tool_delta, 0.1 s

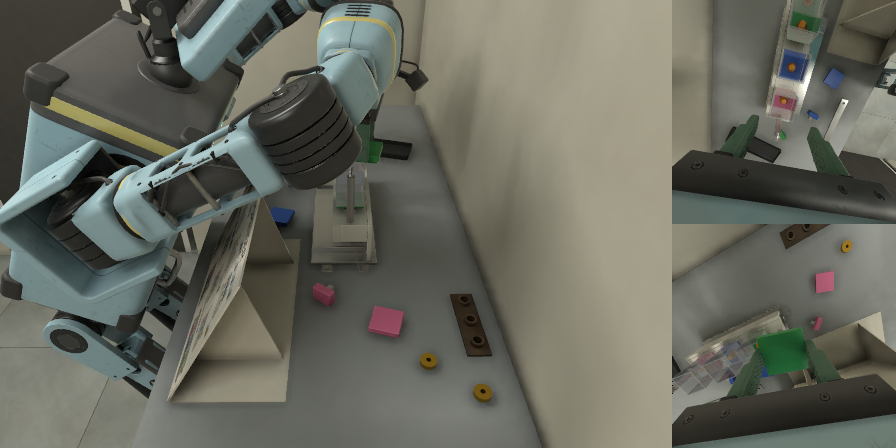R 51 395 755, 0 100 0, -20 0 -98, 57. L 27 367 1011, 1 100 -1, -100 1 -1, 68. Base. Camera 690, 0 60 80, 100 0 0

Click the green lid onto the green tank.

R477455500500500490490 L500500500500500500500 B500500500
